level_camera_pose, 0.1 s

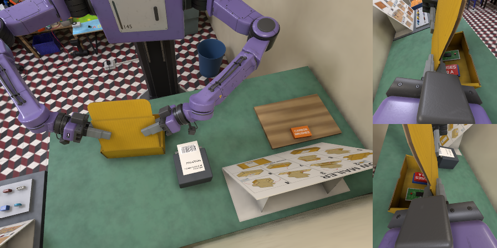R -283 632 294, 91 42 -6, 13 -43 -89, 10. L -149 631 304, -89 41 -19, 0 42 91, 9. Camera 779, -2 89 46, 100 2 0
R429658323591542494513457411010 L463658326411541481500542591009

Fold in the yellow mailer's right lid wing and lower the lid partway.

R429660327592538486512441420000 L462660329411538474502559581000
